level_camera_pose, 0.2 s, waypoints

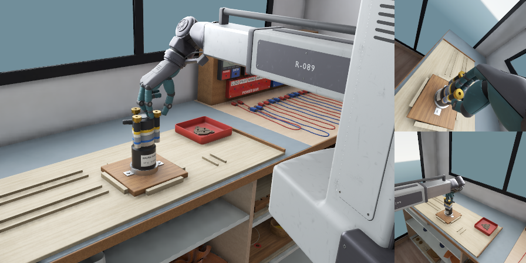R -96 374 1041, 1 100 1, -87 1 -50, 27, tips 14 27 122, 24 69 123, 6 69 123, -8 31 78, -18 32 70. Base. Camera 572, 1 38 92, 100 -3 0
R476593510501600501413501450027t500500500i500500500m500500500r500500500l500500500 B500500500

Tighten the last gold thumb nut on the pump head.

R476593510501600500451501413027
